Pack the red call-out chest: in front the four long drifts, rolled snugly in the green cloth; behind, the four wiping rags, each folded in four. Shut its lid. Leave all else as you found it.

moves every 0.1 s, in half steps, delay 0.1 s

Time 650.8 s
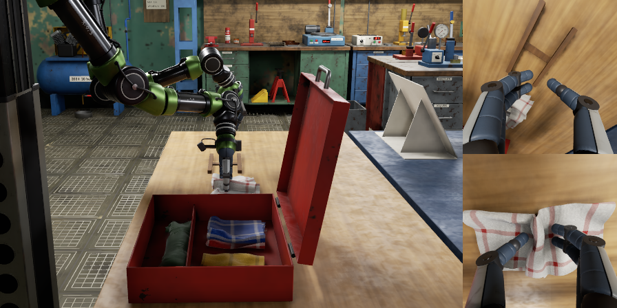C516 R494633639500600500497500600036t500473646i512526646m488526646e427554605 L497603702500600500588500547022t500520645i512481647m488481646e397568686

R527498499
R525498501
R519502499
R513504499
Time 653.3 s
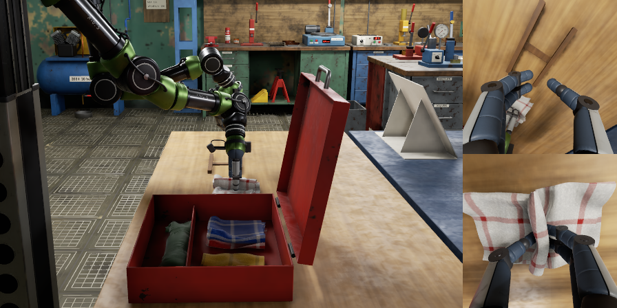C516 R501635639500600500498500600006t500489646i512514646m488512646e435548609 L497603702500600500588500547022t500520645i512481647m488481646e397568686

Rt500500499i500496500m500495500
Ri500495500m500495500
Rt500499500i500495500m500495500
Ri500495500m500495500
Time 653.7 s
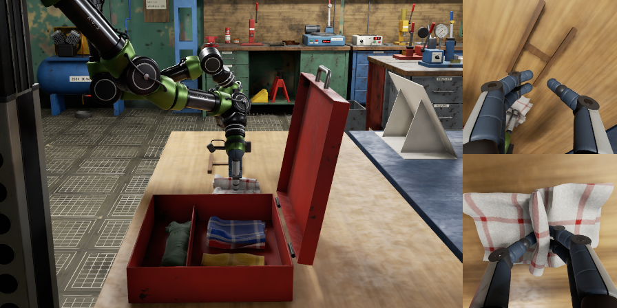C516 R501635639500600500498500600003t500489645i512510646m488508647e435548609 L497604702500600500588500547022t500520645i512481647m488481646e397568686

Ri500495500m500495500
Ri500495500m500494500
Rt500501499i500494499m500499499
Ri500494499
Rt500506497i500496498m500495498
Rt500513495i500492496m500490496
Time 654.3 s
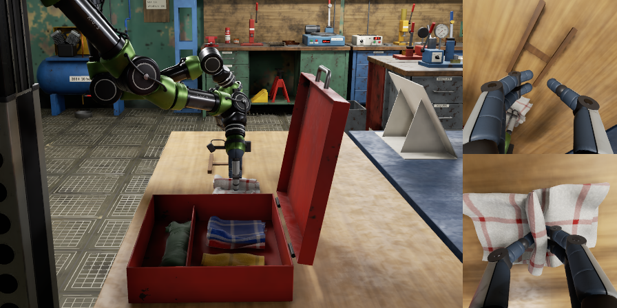C516 R501634639500600500498500600002t500487646i512506647m488506647e435548609 L497603702500600500588500547022t500520645i512481647m488481646e397568686

Rt500518492i500488494m500486494
Rt500519492i500487494m500485494
hold
hold
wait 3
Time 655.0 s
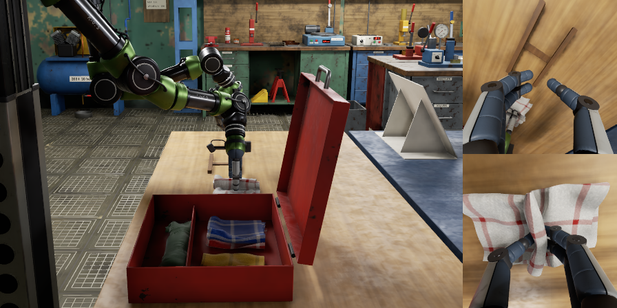C516 R501634639501600500498500600000t500488646i512506647m488505647e435548609 L497603702500600500588500547022t500520645i512481647m488481646e397568686

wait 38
R495500496
R495492496
R495480496
R497468497m500486493
R497460497t500518491
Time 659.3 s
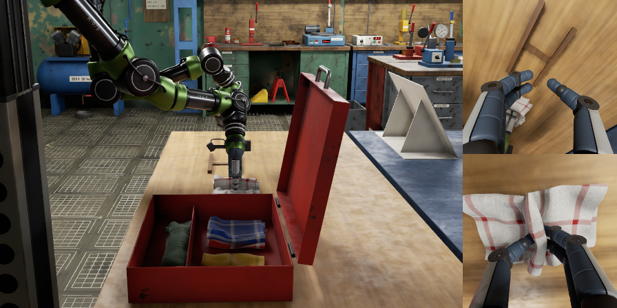C516 R500633639500600500497500600000t500488646i512506647m488505647e434549608 L497604702500600500588500547022t500520645i512481647m488481646e397568686

R497456497
R497456497
R497456497
R498456499
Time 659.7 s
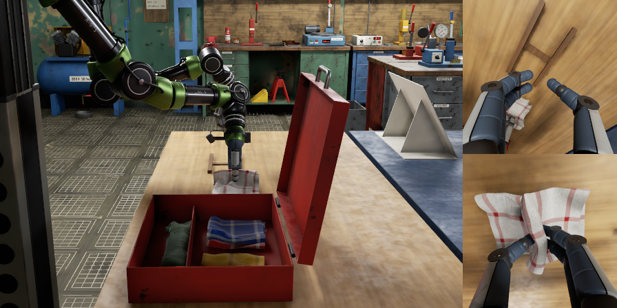C516 R500626639500600500497500600000t500488646i512506647m488505647e432551607 L497603702500600500588500547022t500520645i512481647m488481646e397568686

R498458499
R498464499
R499472498
R497482497
